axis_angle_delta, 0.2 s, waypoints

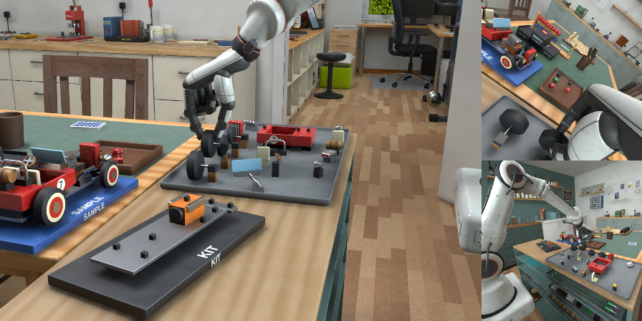R 729 42 837, 0 0 -100, 100 6 0, 6, tips 21 46 177, 22 84 178, 9 62 94, -14 58 83, -30 58 75. Base. Camera 287 1131 1137, 30 -91 -30, -95 -32 1

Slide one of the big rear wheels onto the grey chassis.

position: 0.0 0.0 2.3; rotation: -0.29 0.90 0.33 0.1; gripper: 0.0; thumb: 0.1 1.4 -0.4; index: 0.2 -1.3 -0.4; middle: 0.0 0.1 -0.4; ring: -0.1 0.1 -0.3; little: 0.0 0.1 -0.2
